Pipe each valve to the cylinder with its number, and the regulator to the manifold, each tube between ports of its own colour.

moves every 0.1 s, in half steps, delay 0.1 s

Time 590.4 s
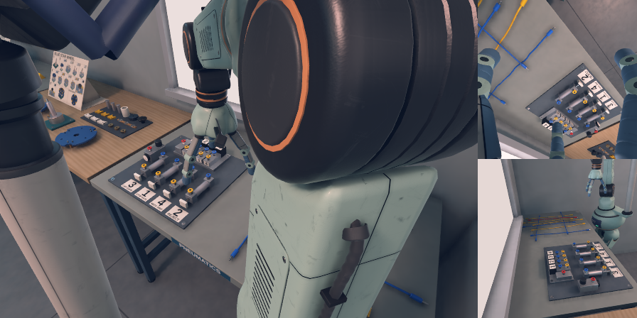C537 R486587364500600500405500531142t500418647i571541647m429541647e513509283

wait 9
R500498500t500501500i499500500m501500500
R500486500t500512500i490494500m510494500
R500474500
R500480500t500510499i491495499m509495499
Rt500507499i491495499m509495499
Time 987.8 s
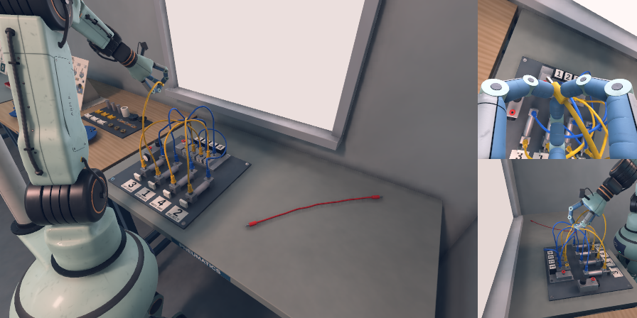C537 R423589490542576549575501434011t500486631i512506632m488506631e410507379

R495556506475478485500
R501556501475480485500
R506556497474480487500
R507556496473480488500
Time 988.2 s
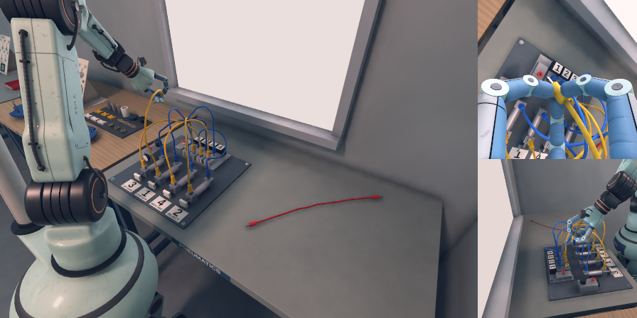C537 R422602491544580542584481449011t500486631i512506632m488506631e408511388

R511558494471480487500
R513558493471480487500
R515558492473480488500
R517556491473482488500
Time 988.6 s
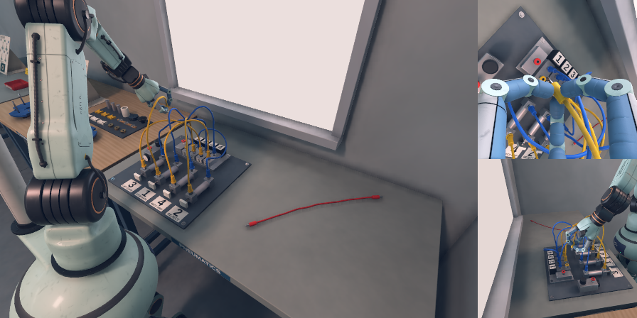C537 R424614489546583531587463468011t500486631i512506632m488506631e407516396

R520556491471482490500
R518550492474482492500
R518544492479484494500
R511528494486492495500
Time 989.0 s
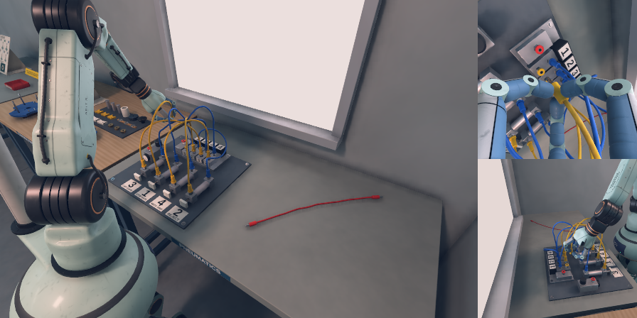C537 R429626487549585521587453489011t500486631i512506632m488506631e407521404

R504508498496498499500
hold
R499498499500500500500
hold
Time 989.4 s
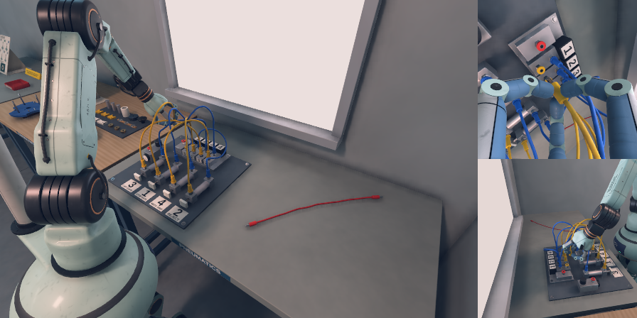C537 R430628486549585518587451493011t500486631i512506632m488506631e408523406

R500504500
R507516498491494497500
R515530495484490496500
R520538494481490496500
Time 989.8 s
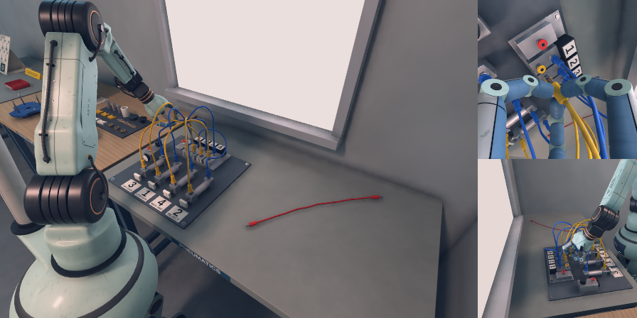C537 R431631486550585516586450498011t500486631i512506632m488506631e408524407

R521540492484492496500
R522540491489498498500
R525540491490502499500
R527542489492504500500
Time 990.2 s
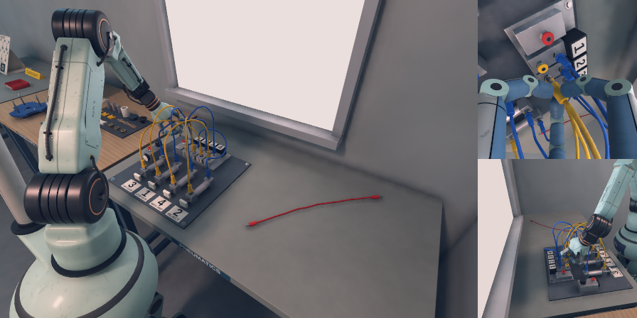C537 R435640484551585509585448506011t500486631i512506632m488506631e409528413

R525538491494506500500t500500501
R514522494
R504506498
R500500500499500499500t500501500
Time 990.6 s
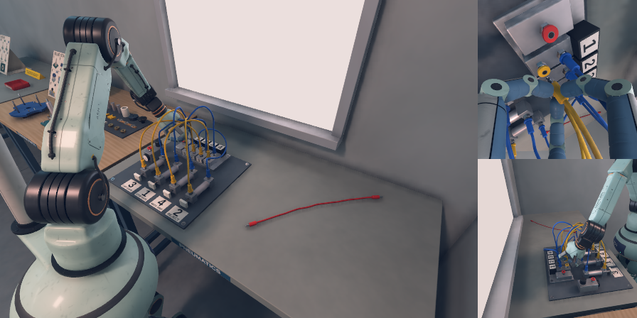C537 R440646482551586504585448506011t500486632i512506632m488506631e411533417

R500500500
R500500500500500500500
hold
R503508497
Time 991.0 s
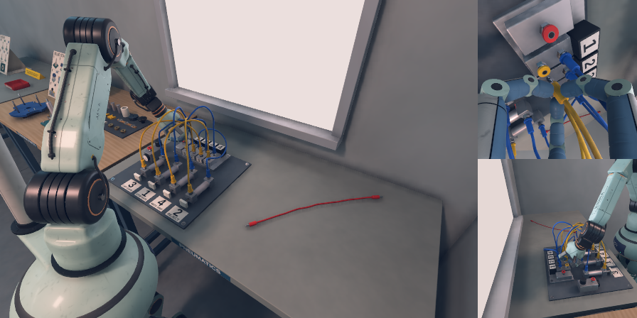C537 R440646482552585504585448506011t500486632i512506632m488506631e411533417

R506516497
R506512497i487499492
Rt500506496i489494493m511494494
hold
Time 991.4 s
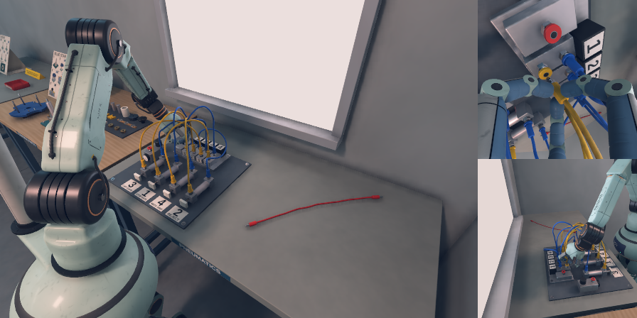C537 R441648482552585504585448506011t500487632i512506632m488506631e411534418

Ri488494493
Rt500505498m511496493
Rm512496492
Rt500503499
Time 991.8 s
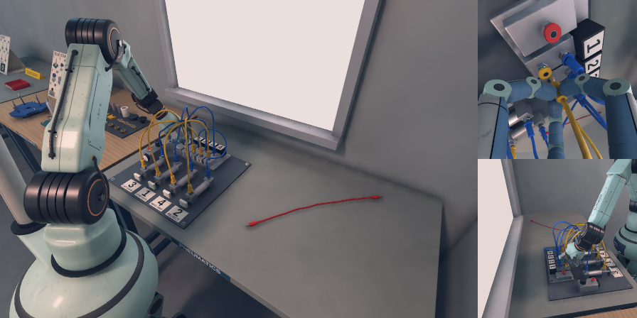C537 R441648482552585504585448506008t500490629i512505633m488504633e412534418

hold
hold
hold
hold
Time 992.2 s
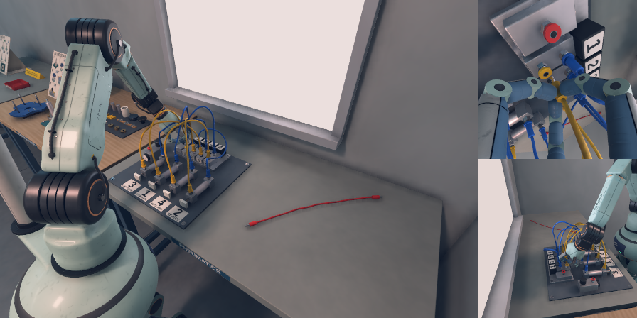C537 R441648482552585504585448506008t500490629i512505633m488504633e412534418

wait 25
R493500502
R487500502
R489502500
R494504500
R497504500
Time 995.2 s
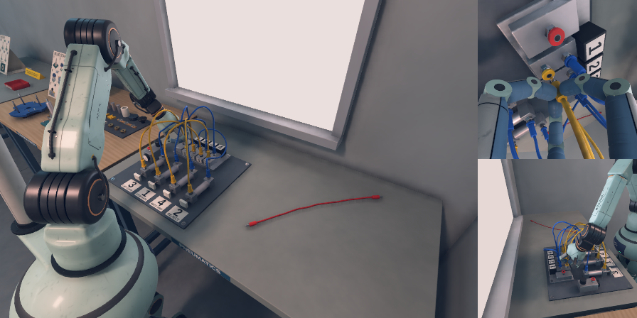C537 R439648482552585504585448506008t500490629i512505633m488504633e411534418

hold
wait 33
Rt500504498i486495490m513495491
Rt500504497m514495490
R501504499i485494489
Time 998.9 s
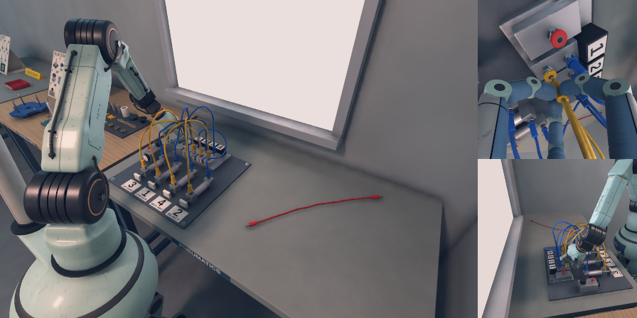C537 R438649482552585504585448506008t500490629i512505633m488504633e410534418

R501508499
R503510500
R506510500
R506510500
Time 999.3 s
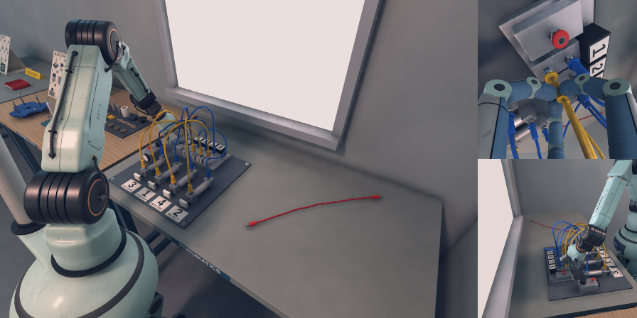C537 R439650482552585504585448506007t500490629i512505633m488504633e411535419

R504510498
hold
R503504500
hold
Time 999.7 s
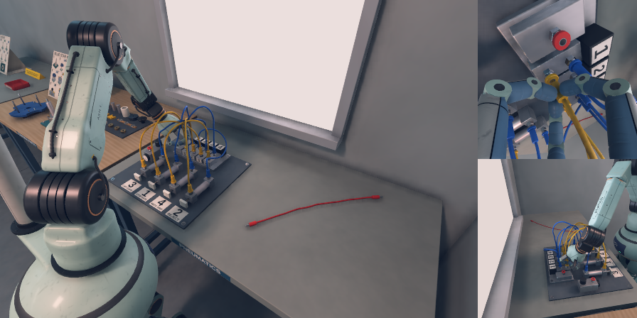C537 R439651482552585504585448506007t500491628i512505633m488504633e411535419

hold
Rt500503500
Rt500502500i491496494m509496494
Rt500501500i498499499m502499499
Rt500498500i501501500m499501500
Rt500496500i503502500m497502500
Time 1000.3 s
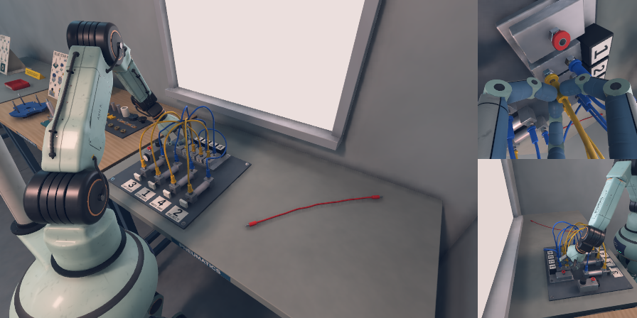C537 R439651482552585504585448506008t500491628i513505633m487505633e411535419

Rt500493502i505503500m495504500
Rt500494503i505504500m495505500
Rt500495503i503503500m498503500
Rt500497502i500502500
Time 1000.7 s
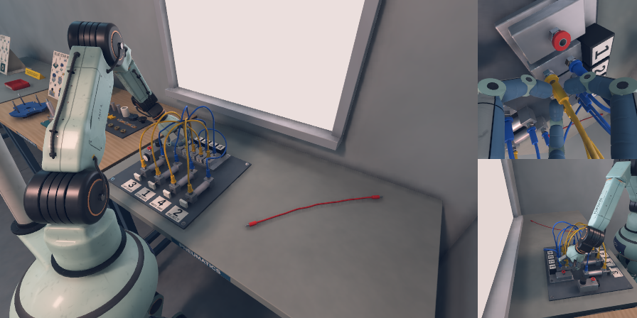C537 R440652482552585504585448506021t500484630i518508633m483509633e411536419

R500492500500500503500t500504502i495498500m505498500
R504470498500500511500i495498500
R507462498501500520500i495498500m505498500
R506476500499500521500t500504500i495498500m505498500
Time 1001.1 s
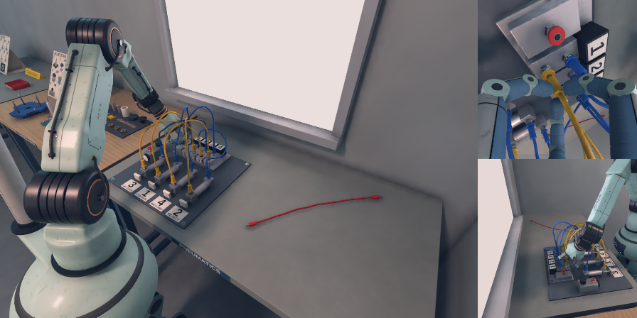C537 R440648482547588504588453506014t500486633i514508633m486508633e412533417

R503492500496500519500t500504500i495498500m505497500
Rt500504500i495498500m505497500
R500502500t500505500i495497499m505497500
Rt500505500i494497499m505497500
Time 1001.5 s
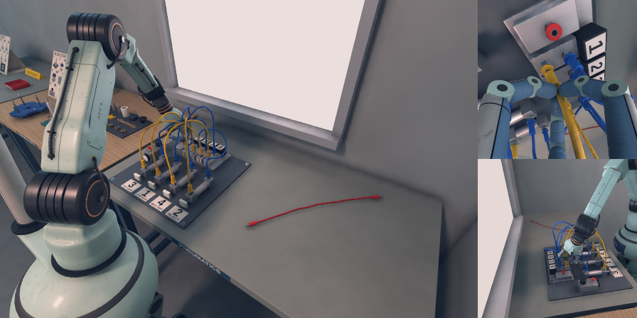C537 R440646482538593503592462507004t500490633i510505634m491505633e415531414

R500504500t500503499i498499498m501499499
R501506501t500505497i493496495m506496496
R500510503t500508493i488493490m511493491
R501512501t500511492i484491487m515491488
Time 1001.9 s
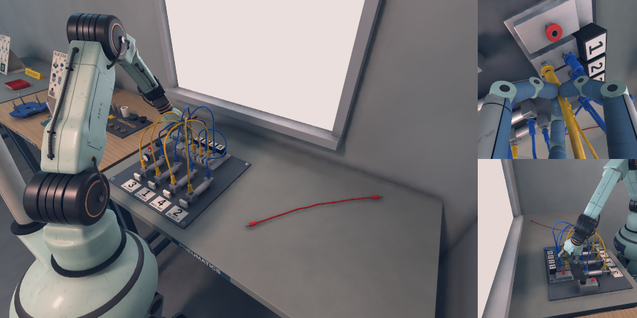C537 R440646482537593503592462507003t500492633i509506634m492505633e415531415

R501516501i485491488
R503518500
R503520500
R503522500i486491490m514491491
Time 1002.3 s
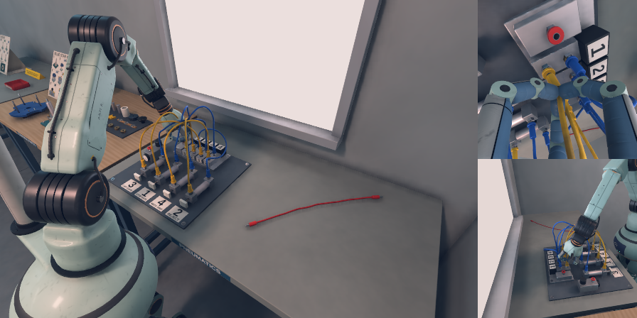C537 R440648482537593503592462507001t500493632i508505632m492505631e415532415

R503524500
R504524501
R504526501
hold
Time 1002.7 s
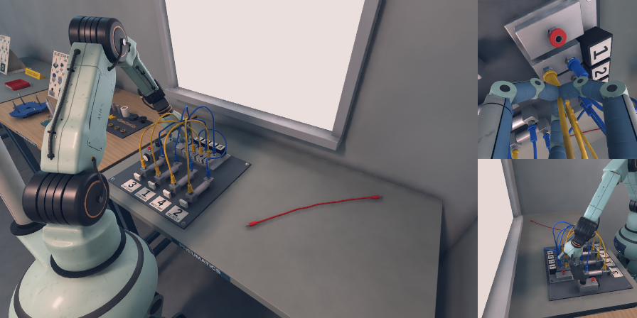C537 R440649482537593503592462507001t500494631i508506631m493505631e415533416

R506524500i486491491
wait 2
R503510500t500507496i487492492m512492493
R499494501t500499499i495496496m504496497
R486482500503496500500t500489501i506503500m493503501
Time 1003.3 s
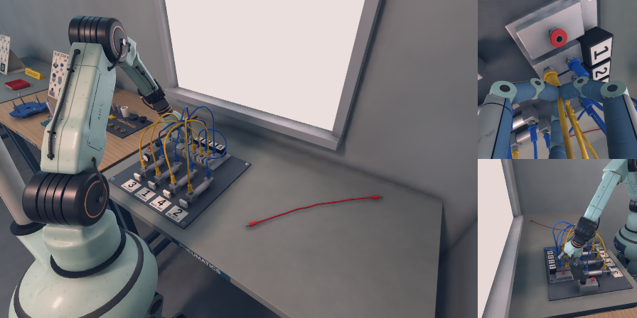C537 R440649482537593503593463507001t500494631i508505632m492505631e415532416

R473472499507494501500t500484501i511507501m488507501
R463450498508492500500t500486501i512507500m488507500
R459436497510490498500t500493501i508504501m492505501
R460428496516488498500t500498500i503502500m497502500
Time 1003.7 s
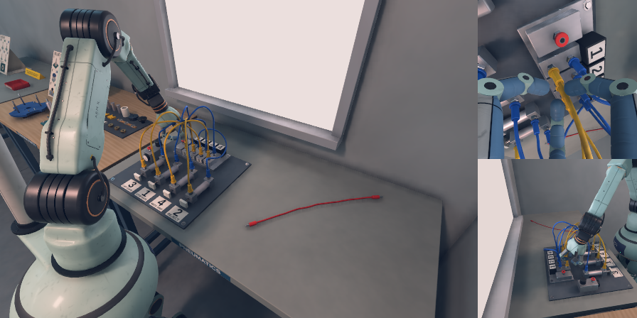C537 R434642482537593509592463509025t500479633i517510632m483510632e413527411

R463424495520482497500
R467426494523478496500
R467430494525478496500
R471430492528478496500
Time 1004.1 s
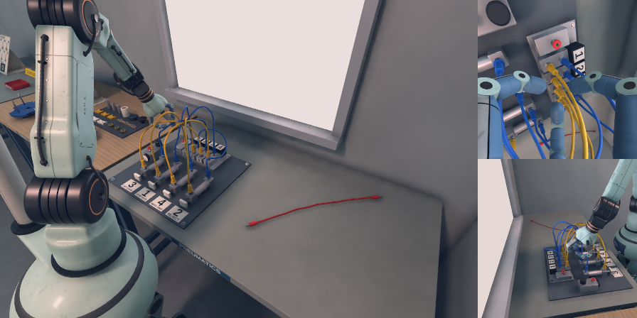C537 R426626482537589527590459515031t500477633i520512632m480512632e410516397

R476430491527476498500
R480428486528476499500
R484424482530478500500
R491420475528480502500
